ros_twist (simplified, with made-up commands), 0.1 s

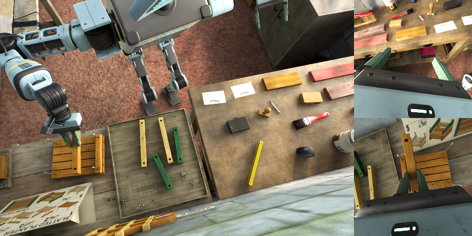R 416 -505 170, 54 -16 -82, -29 -96 0, 21. L 255 520 183, 81 -11 -58, -39 -84 -39, 110. Base. Camera 730 -250 964, -28 17 -94, 44 90 3

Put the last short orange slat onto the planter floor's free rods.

right_twist: {linear: {x: -0.092, y: -0.205, z: -0.021}, angular: {x: 0.00, y: 0.00, z: 0.00}}
right_gripper: {position: 0.000}
left_twist: {linear: {x: 0.000, y: 0.000, z: 0.000}, angular: {x: 0.00, y: 0.00, z: 0.00}}
left_gripper: {position: 0.110}
cmd_vel: {linear: {x: 0.000, y: 0.000}, angular: {z: 0.00}}
